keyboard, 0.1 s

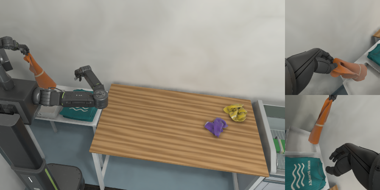R -446 1222 1337, -11 98 13, -62 -17 77, 22, tips 13 22 104, 18 57 105, 3 57 105, -10 57 102, -24 59 92. L -841 1093 1447, 1 100 5, -20 5 -98, 0, tips 20 -44 102, 18 -59 105, 7 -45 107, -10 -47 102, -24 -48 92. Base. Camera 1651, 2 72 69, 100 -3 0

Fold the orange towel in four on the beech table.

R> d1 s2 L> d1 r1 s2 B -26 -12 0.1
